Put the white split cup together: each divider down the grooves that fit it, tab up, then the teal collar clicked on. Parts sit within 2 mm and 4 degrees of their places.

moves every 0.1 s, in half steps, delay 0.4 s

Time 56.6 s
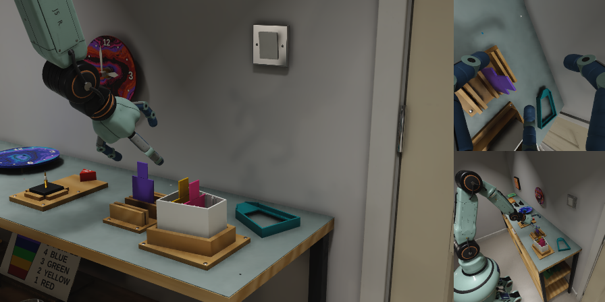C516 R462578536535568565591460492092t500441646i544526646m456526647e426464447

R502496501486484502500t500512500i490494500m510494500
R500496500486484502500t500512500i495497500m509495500
R502496501486484502500t500512500i496498500m505497500
R502496501484484501500t500512500i497498500m503498500
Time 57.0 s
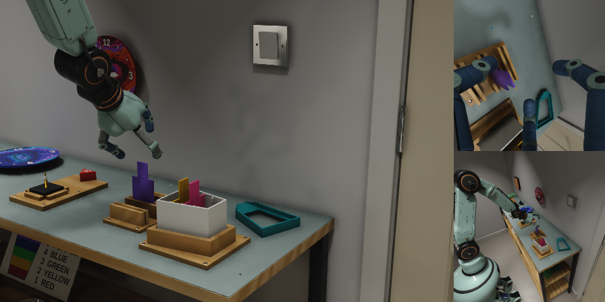C516 R462578535528574561592461505070t500450646i534520647m466520647e427463445

R502498501484484501500t500503499i494496498m506497498
R502500501484484501500t500514494i479488490m520488490
R502500501484484501500t500505499i495497498m506497498
R502500501484484501500t500515495i486492493m514492492
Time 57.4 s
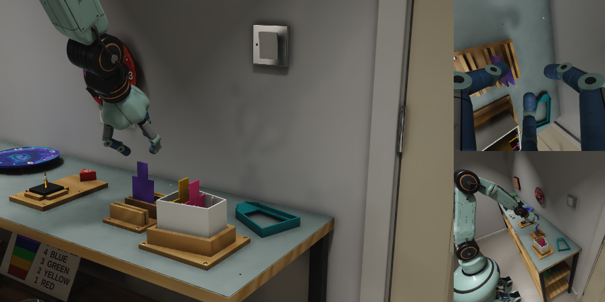C516 R462577535520581555591464520045t500465647i525515647m476514647e428463444

R500500500484484501500t500496503i507504504m493504504
R500500500483482500500t500495503i510506505m489507505
R502502501483482500500
R502502501483482500500
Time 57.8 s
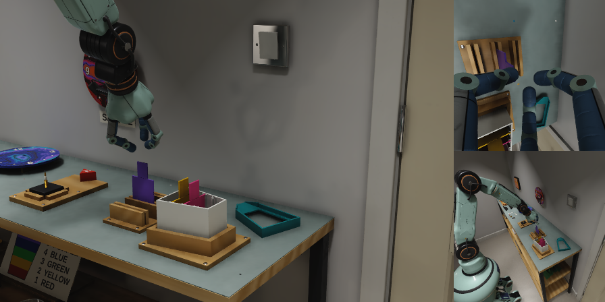C516 R462577535513587548588467535016t500478643i512507641m489506641e429464446

R500502503483482500500
R500502503483482500500
R500504503483484500500m499500500
R502504501483482500500
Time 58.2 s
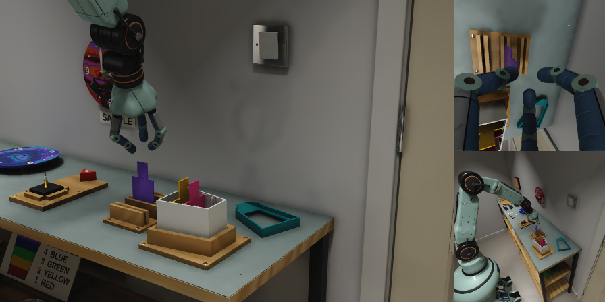C516 R462577535507592538582473550031t500475646i520511646m481511646e430466448

R502504501480482500500
R502504501480482500500
R499506502481482499500
R499504502483484500500
